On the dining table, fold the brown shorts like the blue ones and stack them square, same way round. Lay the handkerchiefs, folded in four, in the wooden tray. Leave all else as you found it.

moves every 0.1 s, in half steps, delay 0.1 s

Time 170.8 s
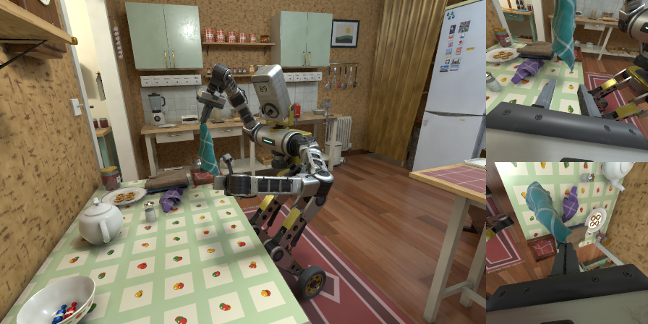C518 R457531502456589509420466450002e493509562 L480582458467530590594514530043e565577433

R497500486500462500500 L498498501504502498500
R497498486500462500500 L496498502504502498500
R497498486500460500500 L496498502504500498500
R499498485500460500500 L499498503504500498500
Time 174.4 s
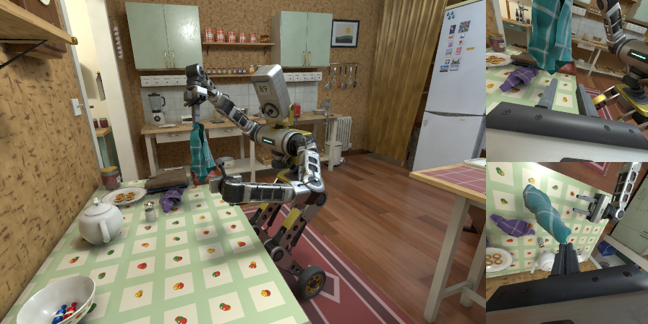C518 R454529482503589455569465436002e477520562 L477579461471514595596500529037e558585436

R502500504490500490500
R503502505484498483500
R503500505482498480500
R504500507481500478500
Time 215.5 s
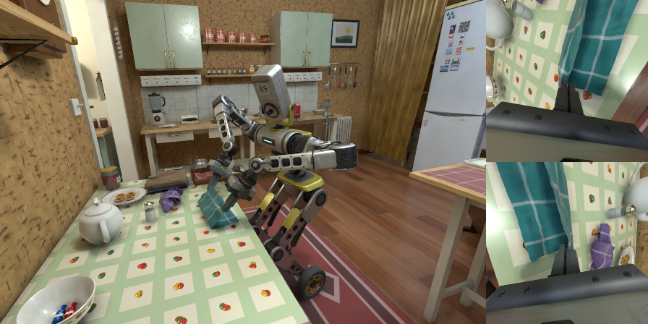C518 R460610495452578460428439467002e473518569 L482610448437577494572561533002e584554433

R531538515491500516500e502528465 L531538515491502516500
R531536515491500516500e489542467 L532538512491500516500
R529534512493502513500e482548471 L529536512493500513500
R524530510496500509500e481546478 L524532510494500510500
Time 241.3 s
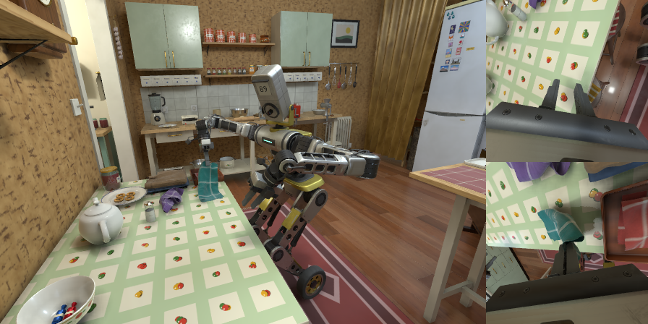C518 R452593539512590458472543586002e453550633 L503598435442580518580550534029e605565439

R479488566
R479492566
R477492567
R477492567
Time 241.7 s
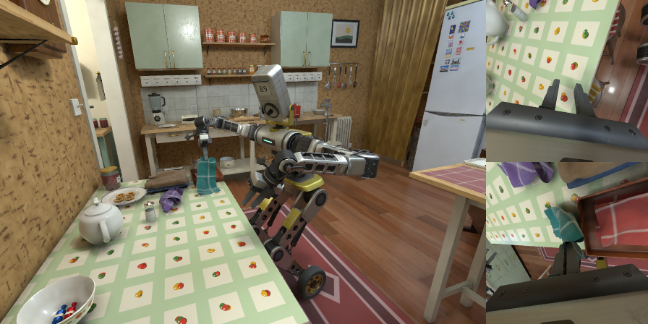C518 R448591554513589457472545585002e460554646 L503598435442580518580550534029e605565439

R479492566
R478492564
R478492564
R480496556502500499500
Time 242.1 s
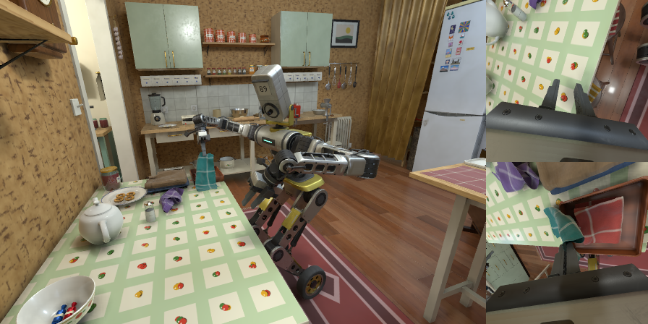C518 R444589568513589457472545585002e466558655 L503598435442580518580550534029e605565439

R484500550504500500500
R485504544505500502500
R485506544505500502500
R485506544
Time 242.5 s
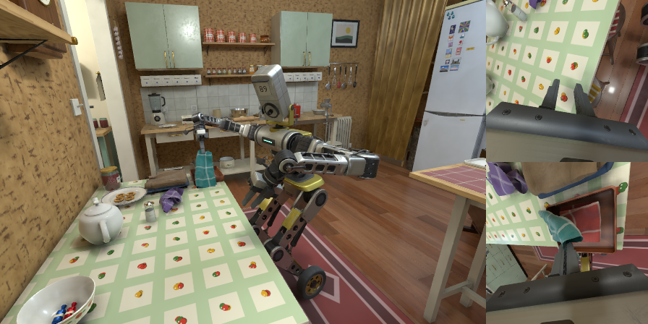C518 R440589579513590459472543586002e471560660 L503598435442580518580550534029e605565439

R484504543505500502500
R487506539506500503500
R488510536508500502500
R489512533508500502500
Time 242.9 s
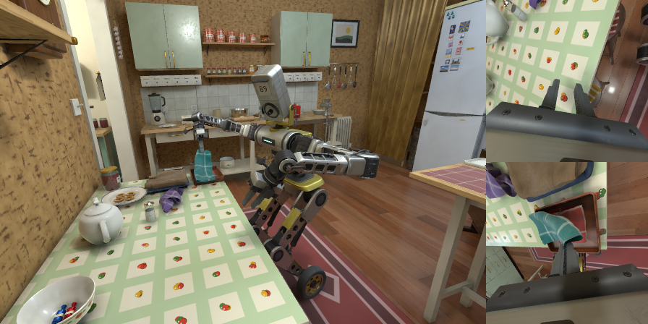C518 R437590588512592462471540587002e474562662 L503598435442580518580550534029e605565439

R489512531509500504500
R494506519
R498502505503500501500
R500500500
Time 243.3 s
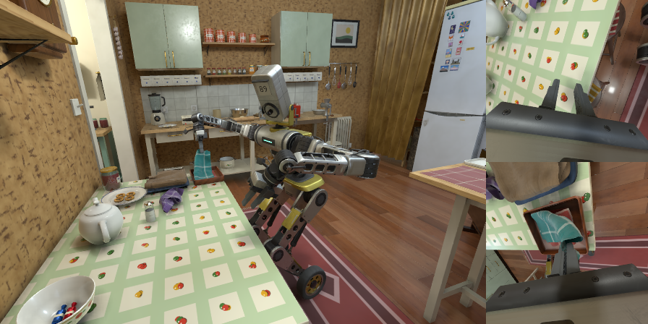C518 R435592594510594467470534589002e476562664 L503598435442580518580550534029e605565439

hold
R500502500502500499500
R500508496511500503500
R497516490523500508500
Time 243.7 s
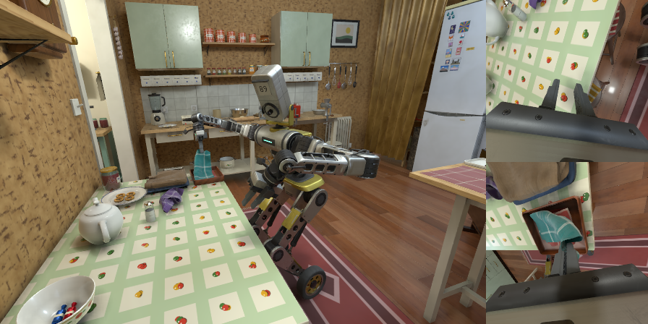C518 R435592595510594469471533590002e475562663 L503598435442580518580550534029e605565439

R496522488531500511500
R498522488533500510500e470476470
R501516481531500511500e469472467
R502506474528500510500e465474460
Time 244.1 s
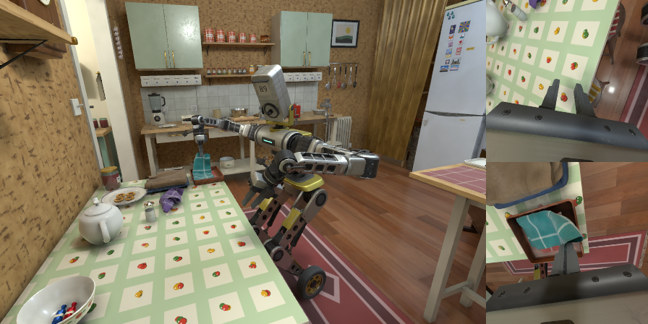C518 R435597592504599490469511595002e470559658 L503598435443580518580550534029e605565439

R504504470527500508500e461478453
R505504468525500509500
R505502468526500511500
R506504469527500508500
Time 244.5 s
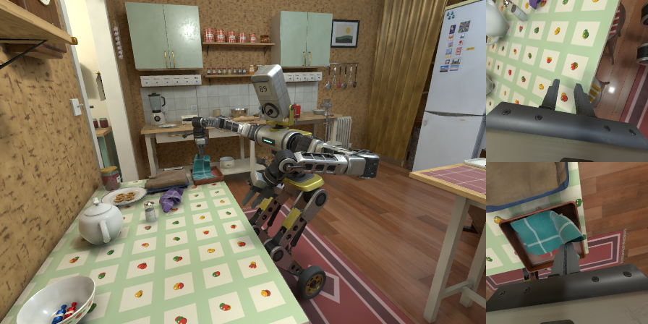C518 R436597585497599510469490595002e462554649 L503598435442580518580550534029e605565439

R506510469524500507500
R506518469524500507500
R507522467524500507500e474478435
R507524467523500508500e480470429
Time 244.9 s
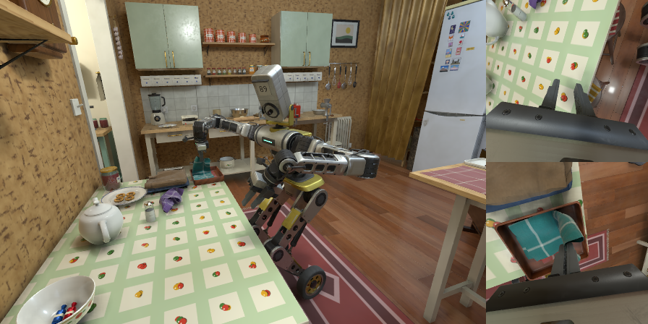C518 R437600579492595529470470591002e454550636 L503598435443580518580550534029e605565439

R507522467523500508500e484468429
R508522468523500508500e488470423
R508526468524500507500e491474416
R509530470524500507500e494482412
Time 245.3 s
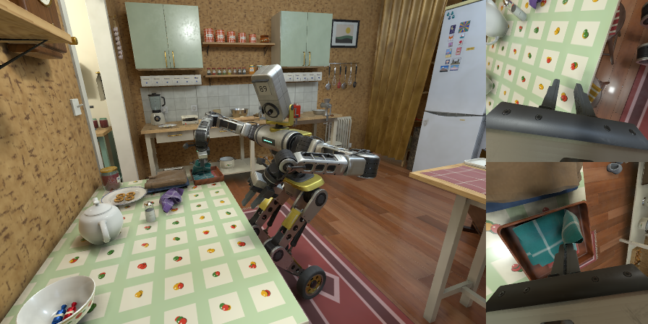C518 R438605572486588545472453584002e450544620 L503598435442580518580550534029e605564439

R509532470525500509500e495494412
R508534473524498510500e497506418
R507534476520498507500
R506532481517500507500
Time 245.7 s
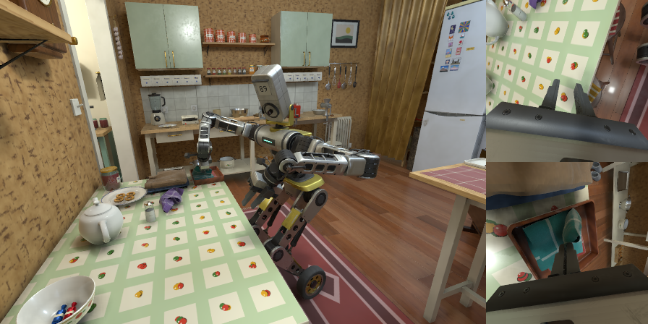C518 R440612566481578560475437574002e449542601 L503598435442580518580550534029e605564439

R503522489511500503500
hold
R500500500500500500500
hold
R502500499
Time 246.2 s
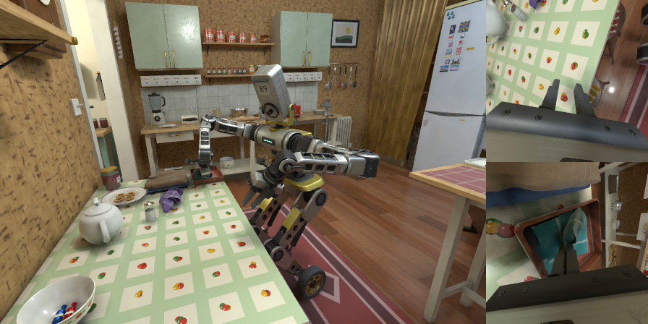C518 R440616564480573565477432569002e449545593 L503598435442580518580550534029e605564439

R503504496
R503510494500500500510
R500506496500500500507
R499498503500500500508
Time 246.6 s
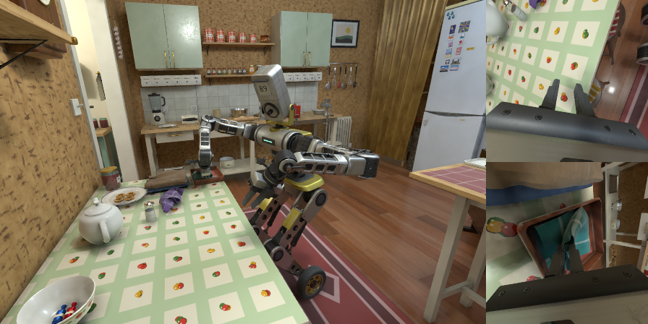C518 R441617563480573565477432569009e449546592 L503598435442580518580550534029e605564439

R497494506
R497494506
hold
R500498500
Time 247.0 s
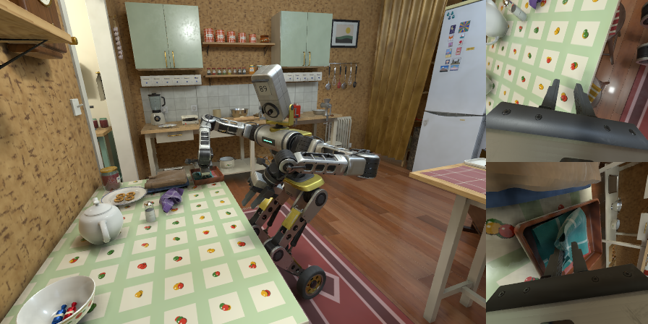C518 R440616564480573565477432570018e448545593 L503598435442580518580550534029e605564439

R502490492
R507480483e510480481
R508474477e515468474
R508474477e514474476
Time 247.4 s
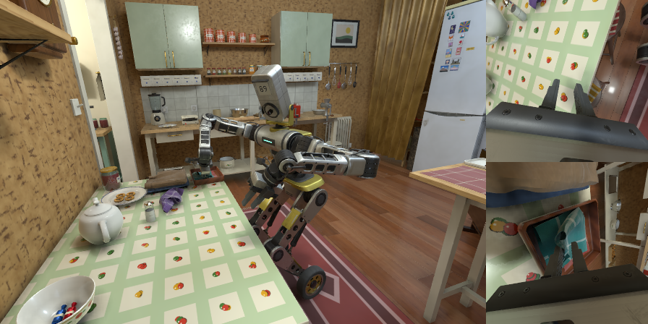C518 R441613561480573565477432569018e449544592 L503598435443580518580550534029e605565439

R508474477e510484481
R508474477499500498504e508488485
R508470477487498498500
R506468478476496497507
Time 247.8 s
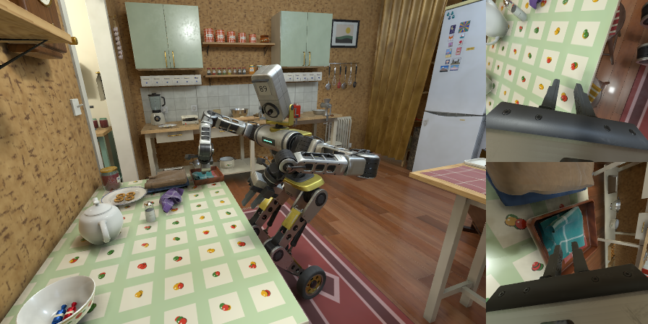C518 R443607557480574564476433570022e452539588 L503598435442580518580550534029e605564439

R508464477469496496500
R508462477466496496504
R508462477466496496500
R508464477469496496500
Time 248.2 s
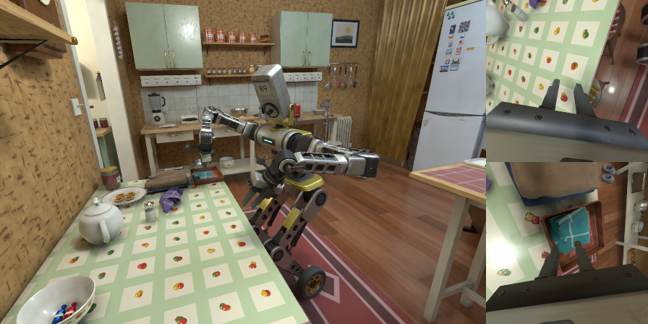C518 R444600552480587544473451583030e452534596 L503598435442580518580550534029e605564439

R506476486480498497500
R502490495
hold
R500502500500500500500
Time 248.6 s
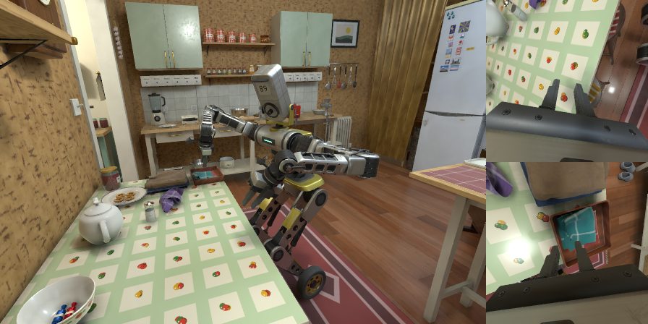C518 R445595549481592533471462588030e453532602 L503598435442580518580550534029e605564439

hold
R497500499500498500500 L498500501
R489500492499486503500 L478502510498500501500
R480498484497474504500 L452502521496500500503
R475498479497466504500 L439502526
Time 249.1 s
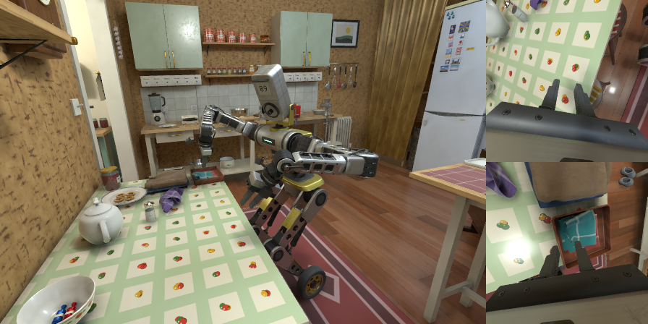C518 R444595548477592531465462586030e453532602 L500598436442580517580551533029e604564438

R472498477498464505500 L437502527496498500500
R472498477498462505500 L439502526496498500500
R474496478498462505500 L440502528496500500500
R474496478498464505500 L439502526494500501500
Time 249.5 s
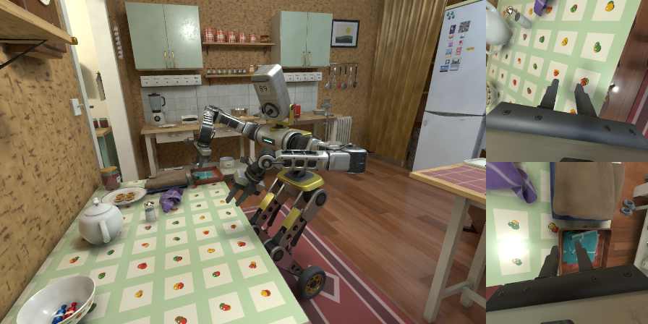C518 R438595543467592523445462574030e452533602 L487599442442580514580551532032e592558434

R473498476497464506500 L439502526e440470494
R473498476496464505500 L438502529496500500500
R476498477497464504503 L437500527494498501500
R476496477498464505500e499498512 L439502526
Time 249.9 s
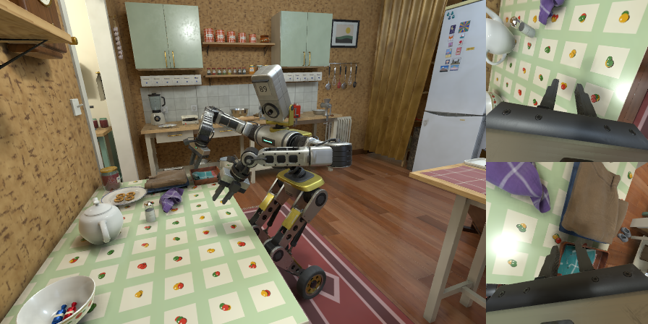C518 R432594538459591511428461558033e452534603 L474599448442581511579553530032e579553433

R476498477498464505500 L441502525496500502500
R476496477498464505500 L440500528496500500500
R476496477496464505500 L437500527494500501500
R476496477496464505500 L439502526494500501500
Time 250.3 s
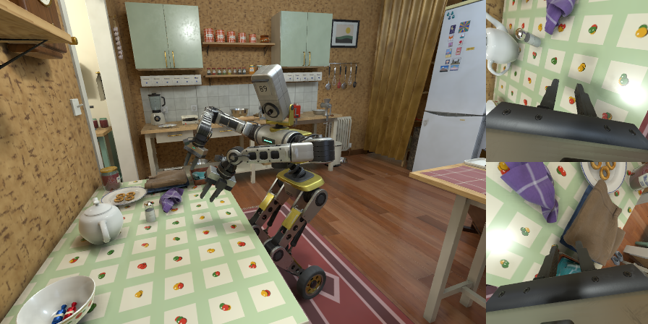C518 R427594533454589499417458537033e452535605 L461599454442581508579554529032e565549434

R476498477498462505500 L439502526496500500503
R476498477498462505500 L439502526496498500500
R476498477497464504500 L440502528496498500500e435490523
R478496476497464504500 L440500528495500503500e437488527
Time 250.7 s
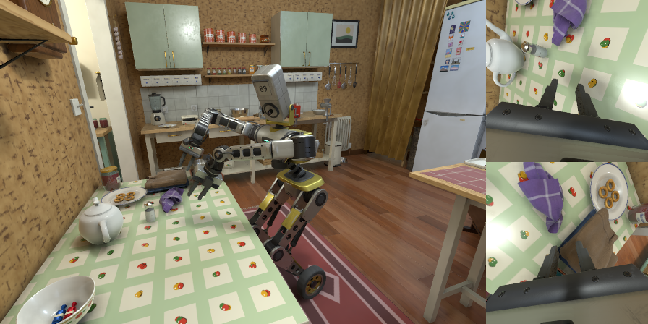C518 R422593528454587484412456514033e451538609 L448600460442581505579555527035e551547438

R478496476497464506503 L439502526495500503500
R479496477497464506500 L439502526496500500500
R479498477497464504500 L439502526496500500500
R480498476497464504500 L439502526496500500500
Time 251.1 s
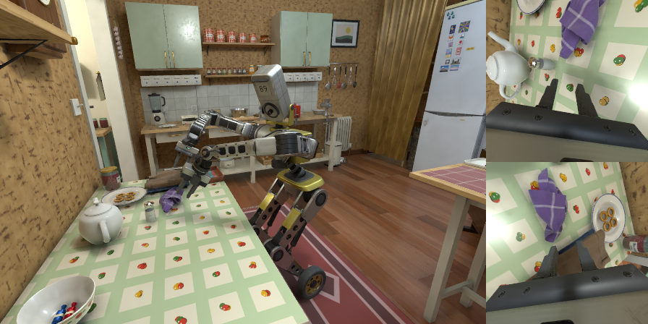C518 R417592523457585471413452491036e450540611 L435600466441581502579556525035e537546444

R480496476498466505500 L442500527496498500500
R487498484497476504500 L462500518
L487500505498500501500
hold
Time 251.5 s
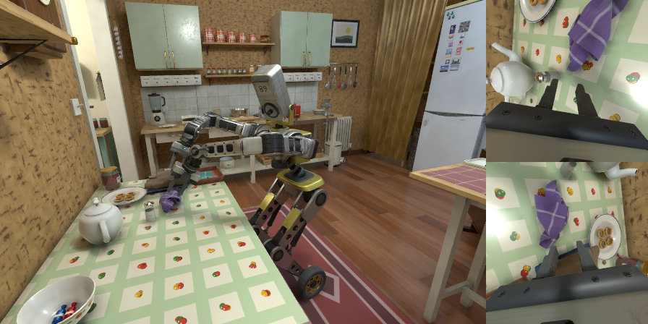C518 R414592520461583461417450475036e449544612 L425601471442581500579557525035e526547452

hold
L492510502496512497500
L483520502492522493500
L479528502490526490500
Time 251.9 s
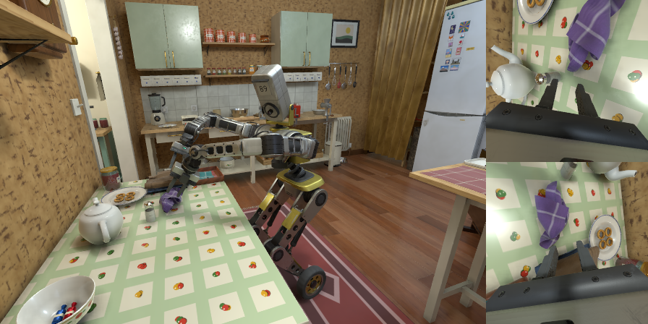C518 R414592520461583461417450475036e449544612 L424602471442582502580556519035e526548452

L477526503492526489497
L479524502492526489500
L480524501491528491500
L480524501491528491500
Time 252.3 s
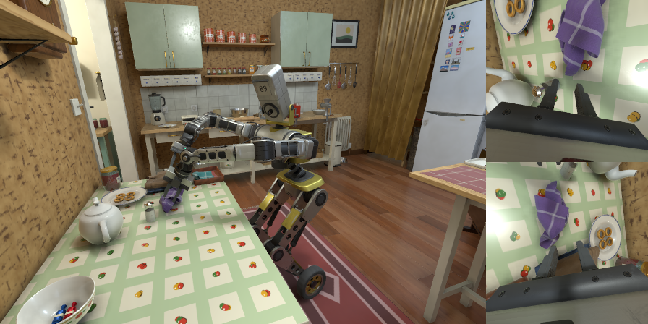C518 R414592520461583461417450475036e449544612 L420607472450586506587550499032e519554457

L480526501491524491500
L481528503493516495500
L483530502
L485530501
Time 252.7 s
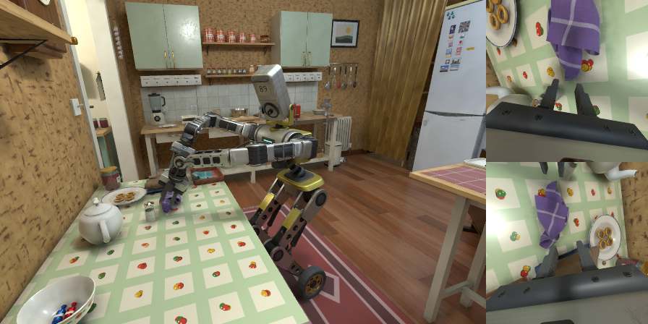C518 R414592520461583461417450475036e449544612 L416613472455589509587545483032e513559464

L483530502
L483532502
L485528501
L491518500
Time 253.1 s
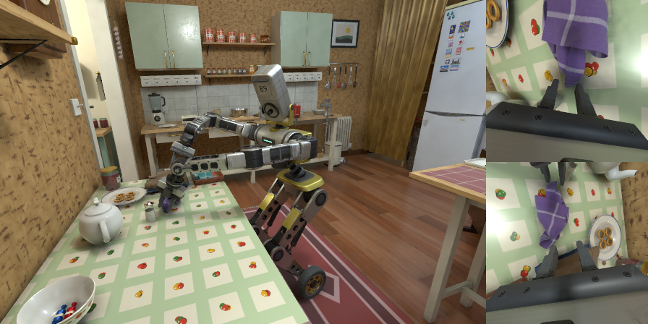C518 R414592520461583461417450475036e449544612 L412620473455589509587545483032e509564469

hold
hold
L500500500
L500500500500500500492
L500502500
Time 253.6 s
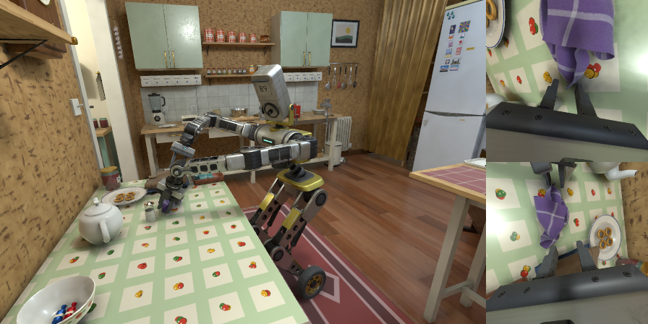C518 R414592520461583461417450475036e449544612 L411621473455589508587546483031e508566471

L500504500500500500490
L502506499
L504506500
hold
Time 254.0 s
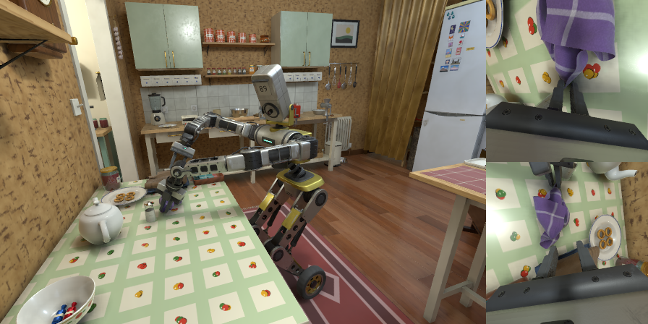C518 R414592520461583461417450475036e449544612 L412622473455589508587546483014e508566471

hold
hold
L500500500502500499494
hold
L500500500500500500500
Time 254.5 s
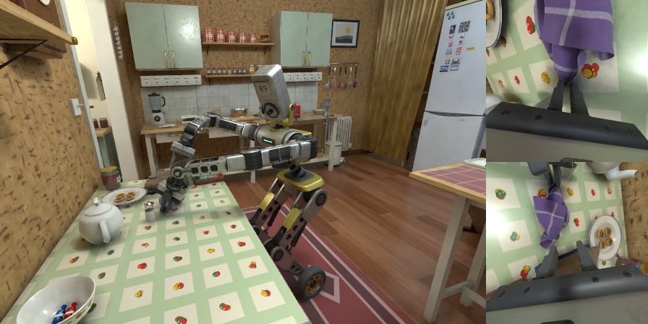C518 R414592520461583461417450475036e449544612 L412623473455589509587546483009e508567470

hold
L500498500500500500495
hold
hold
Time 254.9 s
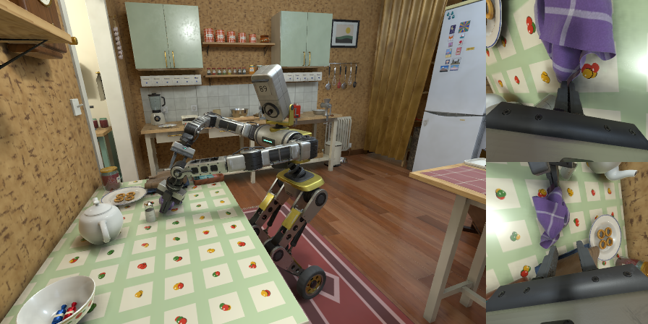C518 R414592520461583461417450475036e449544612 L412622473455589509588545483002e508567470

hold
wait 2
R508498502495498496500e500500500 L503474501e505474493
R515496503491498491500e501502520 L507446501
R518494504487498489500e502506524 L512430501
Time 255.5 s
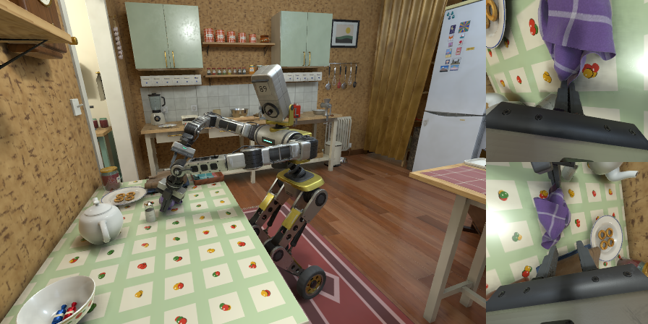C518 R415592520463583459416451475036e449544613 L412619473455589509587546483002e509565470

R519494501484496488500 L513434502
R518494504487496489500 L520440503496496497500
R518494504487496489500 L529444503495492496500
R518494504487496489500 L535448502495490496500
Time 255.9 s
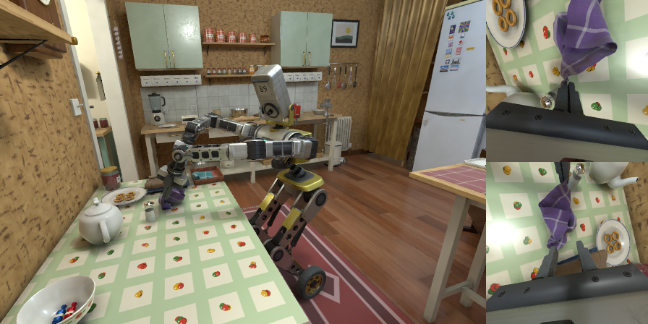C518 R419590520471581450413456478036e449546618 L416605473456590506588544484002e512555466

R517494502485498490500 L535448502495490496500
R520494503485498490500 L533448503494490494500
R518494504486496487500 L533448503494490494500
R518494504486496487500 L533450503494490494500e520456499
